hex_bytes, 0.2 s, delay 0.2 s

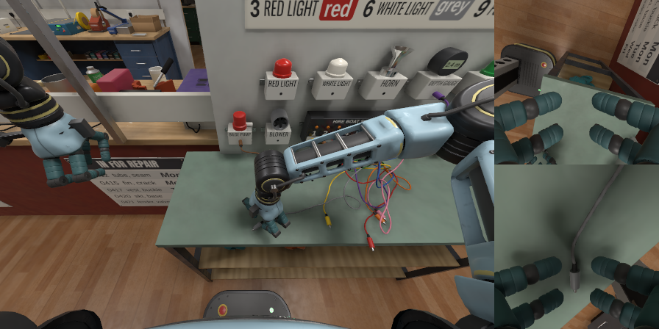R 50 475 206, 1 100 -1, 65 -1 -76, 25, tips 18 -20 109, 19 21 109, -19 21 109, -19 -21 109. L -327 281 231, 0 100 0, -27 0 96, 25, tips 19 21 109, 19 -21 109, -19 -21 109, -19 21 109. Base. Head 0 48. Camera 502, 0 75 67, 100 0 0

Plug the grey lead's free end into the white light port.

7FD804804800800800C70800800800800800800800800800800800800800800800800800800C53800800800800800800800800800800800800800800800800800
